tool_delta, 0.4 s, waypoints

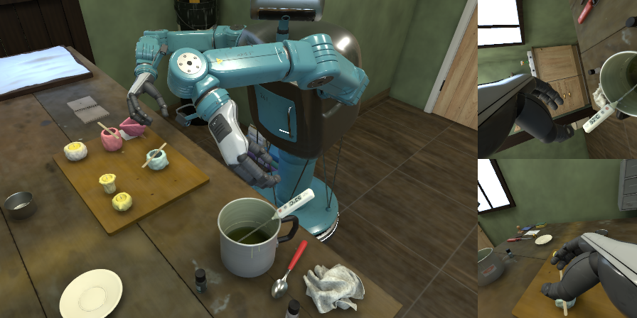R -224 492 807, 59 57 -57, -70 0 -72, 37, tips 15 21 124, 24 72 125, 6 73 125. L 57 397 472, 75 65 9, -8 -5 100, 42, tips 15 -18 124, 23 -75 125, 7 -75 126. Camera 656, 1 62 78, 100 -1 0

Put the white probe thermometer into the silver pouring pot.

done
